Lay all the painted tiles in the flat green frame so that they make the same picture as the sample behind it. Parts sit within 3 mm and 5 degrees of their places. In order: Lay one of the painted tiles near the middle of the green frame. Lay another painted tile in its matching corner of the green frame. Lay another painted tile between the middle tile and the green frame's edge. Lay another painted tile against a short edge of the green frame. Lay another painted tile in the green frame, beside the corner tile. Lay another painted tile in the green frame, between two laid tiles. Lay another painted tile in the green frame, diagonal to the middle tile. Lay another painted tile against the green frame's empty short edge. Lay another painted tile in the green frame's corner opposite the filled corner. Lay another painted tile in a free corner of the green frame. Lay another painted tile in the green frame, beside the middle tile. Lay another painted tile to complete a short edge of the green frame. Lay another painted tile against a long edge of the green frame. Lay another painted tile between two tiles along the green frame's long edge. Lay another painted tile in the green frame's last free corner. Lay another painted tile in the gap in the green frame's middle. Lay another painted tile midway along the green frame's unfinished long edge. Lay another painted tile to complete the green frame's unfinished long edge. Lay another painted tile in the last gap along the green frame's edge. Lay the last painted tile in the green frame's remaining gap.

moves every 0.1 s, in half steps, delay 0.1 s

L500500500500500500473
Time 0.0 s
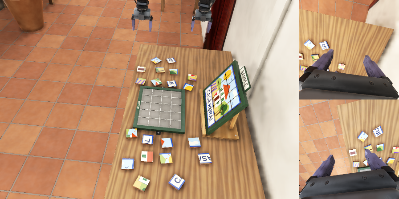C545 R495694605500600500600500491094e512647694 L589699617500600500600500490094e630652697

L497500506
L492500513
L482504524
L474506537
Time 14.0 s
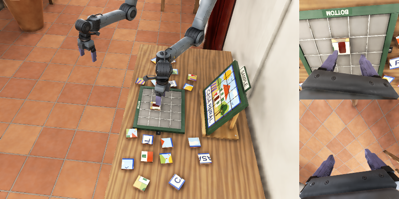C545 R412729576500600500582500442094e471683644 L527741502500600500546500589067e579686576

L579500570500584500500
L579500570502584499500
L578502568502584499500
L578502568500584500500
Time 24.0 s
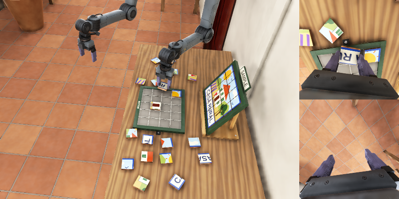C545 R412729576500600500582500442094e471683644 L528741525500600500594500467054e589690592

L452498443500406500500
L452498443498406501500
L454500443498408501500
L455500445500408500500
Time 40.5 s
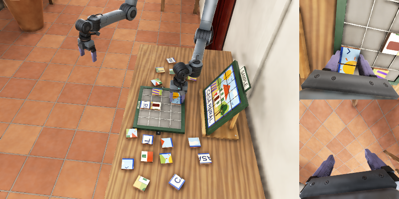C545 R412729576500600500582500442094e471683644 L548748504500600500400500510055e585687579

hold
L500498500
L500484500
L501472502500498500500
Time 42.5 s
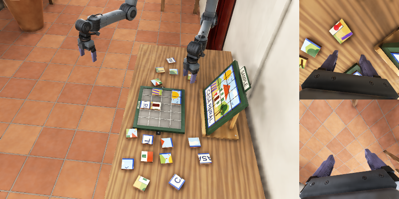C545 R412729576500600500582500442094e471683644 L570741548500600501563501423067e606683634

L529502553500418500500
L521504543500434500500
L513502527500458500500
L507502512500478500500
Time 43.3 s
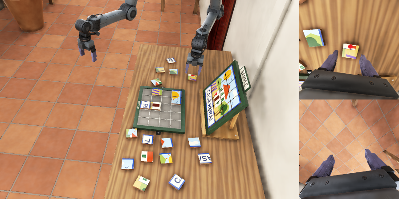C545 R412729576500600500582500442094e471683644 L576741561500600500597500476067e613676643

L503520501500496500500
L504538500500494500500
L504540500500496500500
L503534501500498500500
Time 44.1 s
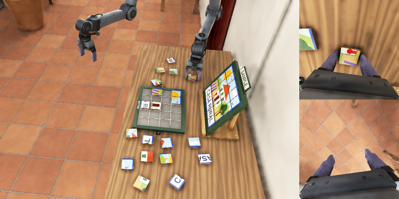C545 R412729576500600500582500442094e471683644 L577751561500600500598500479067e611677642

hold
hold
L500498500500500500460
L500500500500500500490
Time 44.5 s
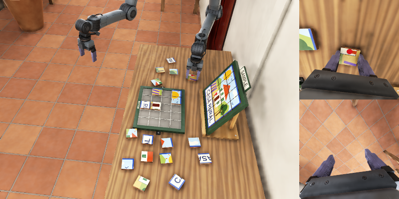C545 R412729576500600500582500442094e471683644 L577751561500600500598500479054e611677642

L500500500500500500490
L500498500500500500490
L500486500
L499472498
L493466494500510500500
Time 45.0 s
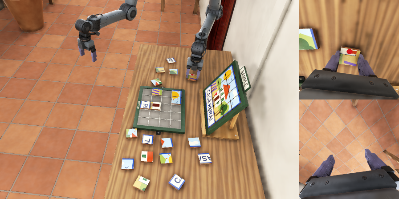C545 R412729576500600500582500442094e471683644 L577748561500600500598500479054e612677643

L484464487500524500500
L470470473500544500500
L459478460500562500500
L449486451500574500500
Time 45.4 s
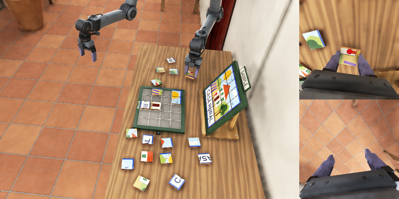C545 R412729576500600500582500442094e471683644 L571742555500600500586500449054e611680636

L443492447500584500500
L440496446500588500500
L440498446500586500500
L440500446500586500500
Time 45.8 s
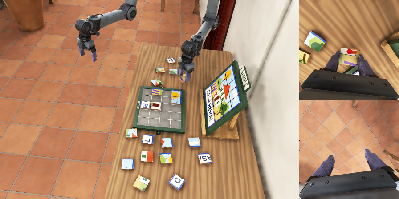C545 R412729576500600500582500442094e471683644 L558741543500600500536500407054e602687622

L440500446500588500500
L440498446500588500500
L440498446500588500500
L440500446500586500500
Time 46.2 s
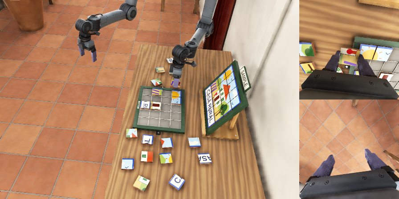C545 R412729576500600500582500442094e471683644 L545741531501600500468500405054e590690607

L440500446501586502500
L442498445501586502500
L441498448498588501500
L443500447498588501500
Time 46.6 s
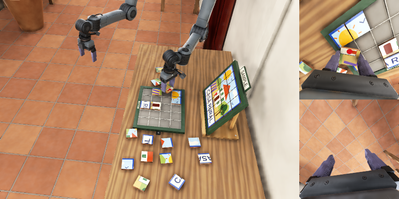C545 R411729576500600500582500442094e471683644 L531741519501600500415500447054e580689590

L443502447500584500500
L451506452500572500500
L463508465501556502500
L477510479501536502500
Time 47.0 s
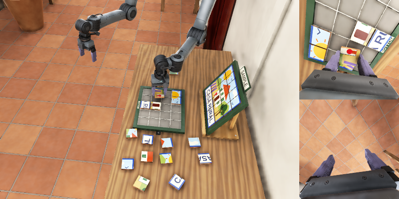C545 R411729576500600500582500442094e471683644 L521742509501600500400501500054e574684573

L485510489498520501500
L494508496498508501500
hold
hold
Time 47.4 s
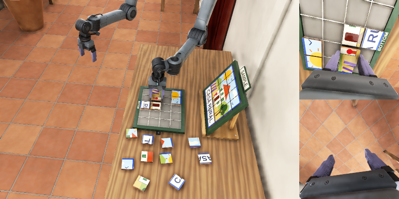C545 R412729576500600500582500442094e471683644 L519744507500600499400500509054e574683570

L500500500
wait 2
L501508497
L501516497
L501516497
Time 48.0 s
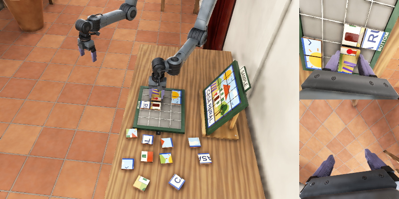C545 R412729576500600500582500442094e471683644 L519745507500600500400500509054e575682569

L500516500
L500512500
L500506500500500500513
hold
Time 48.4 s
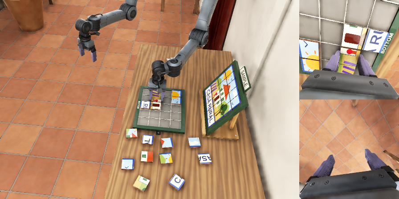C545 R412729576500600500582500442094e471683644 L519748507500600499400500509054e577682567

hold
hold
hold
hold
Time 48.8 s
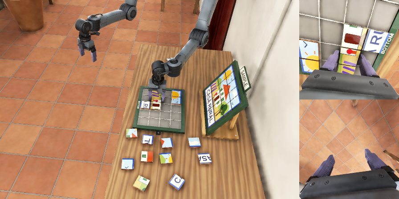C545 R412729576500600500582500442094e471683644 L519748507500600500400500509067e577682567

L500498500
L500486500
L499474503
L498472511500496500500
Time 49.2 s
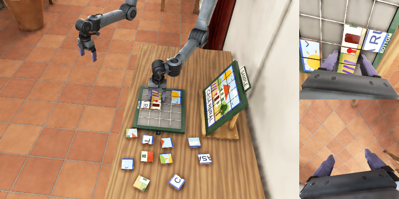C545 R412729576500600500582500442094e471683644 L519745507500600499400500509067e575682569

L501478525500490500500
L503484546502480499500
L503490568502472499500
L501494581500468500500
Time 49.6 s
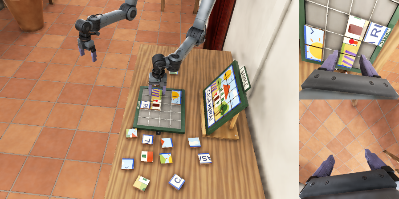C545 R411729576500600500582500442094e471683644 L519741517500600500400500494067e574686581

L501496590499464498500
L502498594501462497500
L503502591502462499500
L502504577500468500500
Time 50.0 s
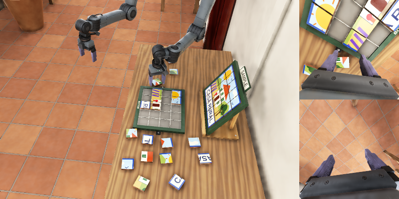C545 R411729576500600500582500442094e471683644 L519741537500600500406500466067e579689598

L502502559500474500500
L500502539500484500500
L500504522500492500500
L501504508
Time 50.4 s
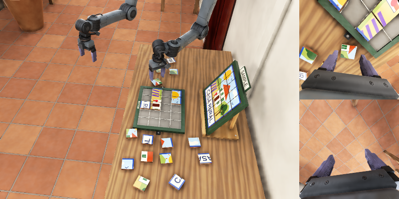C545 R412729576500600500582500442094e471683644 L520741547500600499412500453067e585690603

hold
hold
hold
L501520502502498499500
L501538502
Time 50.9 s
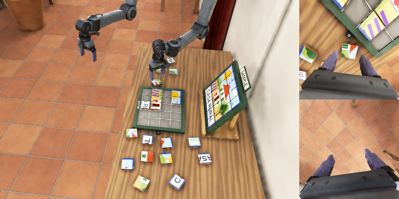C545 R412729576500600500582500442094e471683644 L520742547500600500412500453067e585690603

L501540502500498500500
L501534502
L501522502
L500510500501500502460
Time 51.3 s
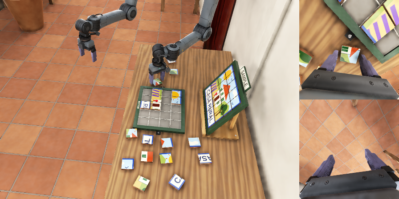C545 R412729576500600500582500442094e471683644 L520750548501600500412501452067e589690598

L499504498501500502460
L500502500500500500460
hold
hold
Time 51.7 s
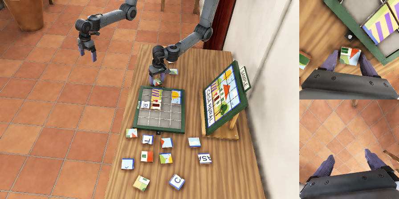C545 R412729576500600500582500442094e471683644 L520751547500600500412500452067e589690598

L500500500500500500460
L500500500500500500490
L500500500500500500490
L500498500500500500490
L500486500
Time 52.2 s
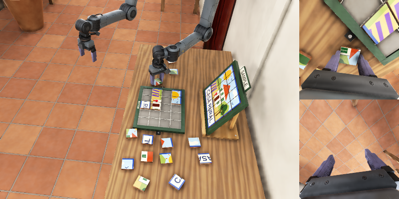C545 R412729576500600500582500442094e471683644 L520751547500600500412500452054e589690598

L499472498500498500500
L500466489500488500500
L503466475500474500500
L506470455500452500500
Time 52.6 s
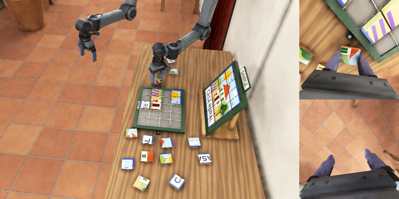C545 R412729576500600500582500442094e471683644 L520744545500600500418500443054e586690601

L509478434500434500500
L511486418500418500500
L515492411499408498500
L514494409499406498500
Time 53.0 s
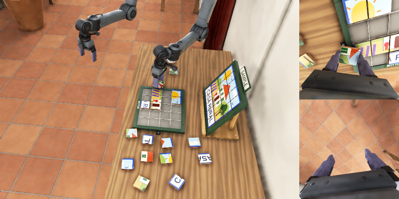C545 R412729576500600500582500442094e471683644 L522741530500600501457501410054e582690597

L513498407498404501500
L514500409498406501500
L516498408498406501500
L513498407500406500500
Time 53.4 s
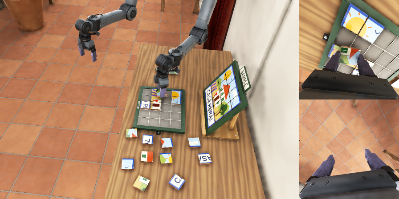C545 R412729576500600500582500442094e471683644 L526741507499600500538501408054e579687581

L513500407499406498500
L513500407497404499500
L513502411498408501500
L511506425500422500500
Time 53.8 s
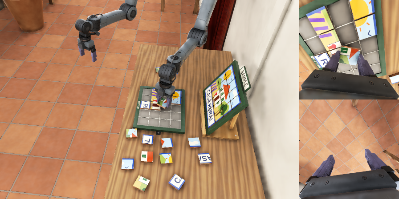C545 R412729576500600500582500442094e471683644 L528741489500600500587500450054e575682569

L509508441499438498500
L506510461497460499500
L503510480498478501500
L502508493
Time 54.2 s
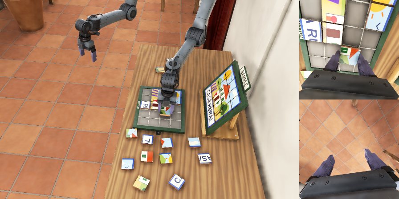C545 R412729576500600500582500442094e471683644 L530743477500600500600500491054e569675558

L499504498500498500500
hold
hold
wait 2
L500508500500502500500
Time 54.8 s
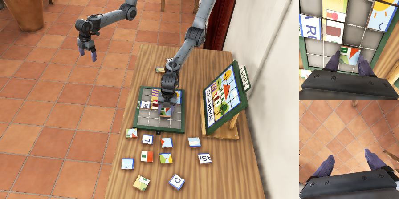C545 R412729576500600500582500442094e471683644 L530744477500600500600500492054e569675557

L499514498
L499516498
L499514498
L500512500
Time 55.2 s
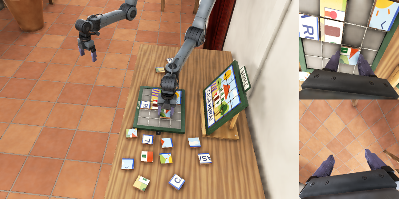C545 R412729576500600500582500442094e471683644 L530747477500600500600500491054e568674557

L500508500500500500513
hold
hold
hold
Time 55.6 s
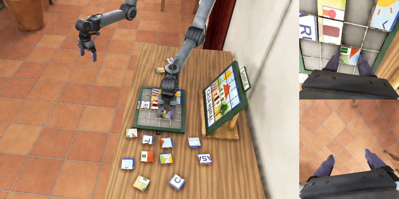C545 R412729576500600500582500442094e471683644 L530748477500600500600500491067e568674556

hold
hold
L500498500
L500486500
L501474502
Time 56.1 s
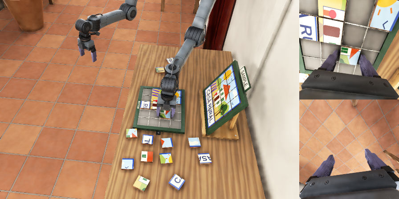C545 R412729576500600500582500442094e471683644 L530747477500600500600500491067e568674556

L503472514500494500500
L505478530500486500500
L509486557500474500500
L514490580500460500500
